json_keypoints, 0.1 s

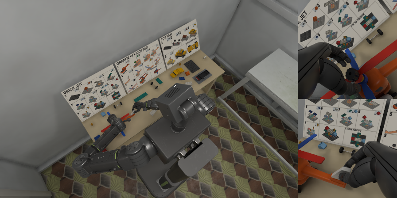R 419 12 113, 0 64 -77, 100 1 0, 0, tips 13 30 104, 14 46 105, 6 38 52, -9 36 47, -18 35 43. L 419 172 150, 4 1 -100, -100 0 -4, 46, tips 12 -10 105, 20 -69 105, 5 -68 105, -8 -34 55, -18 -33 50. Base. Camera -81 292 1404, 35 -30 -89, -61 -79 2
{"right": {"points": [419.1, -64.9, 205.5, 408.7, 12.1, 113.5, 428.7, 12.2, 113.5], "thumb": [12.9, 29.7, 103.8], "index": [13.7, 46.3, 105.5], "middle": [5.5, 37.7, 52.4], "ring": [-8.9, 35.9, 47.1], "little": [-18.5, 35.3, 42.5]}, "left": {"points": [415.0, 171.0, 270.3, 386.2, 171.9, 149.2, 452.4, 172.2, 151.6], "thumb": [12.2, -9.7, 104.7], "index": [19.5, -68.6, 105.3], "middle": [4.9, -68.4, 105.4], "ring": [-8.1, -33.5, 55.3], "little": [-17.6, -32.5, 50.1]}, "base": [0.0, 0.0, 0.000]}

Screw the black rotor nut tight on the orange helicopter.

{"right": {"points": [419.1, -64.9, 205.4, 408.5, 12.0, 113.3, 428.9, 12.1, 113.3], "thumb": [13.5, 40.5, 100.0], "index": [15.1, 35.6, 101.2], "middle": [5.5, 37.8, 52.4], "ring": [-9.1, 36.1, 47.0], "little": [-18.2, 35.3, 42.5]}, "left": {"points": [415.2, 171.0, 267.6, 389.4, 172.1, 146.6, 449.4, 172.3, 148.7], "thumb": [12.2, -13.7, 104.7], "index": [19.5, -64.5, 105.3], "middle": [4.9, -64.4, 105.4], "little": [-17.4, -32.5, 50.3]}, "base": [0.0, -0.1, 0.000]}
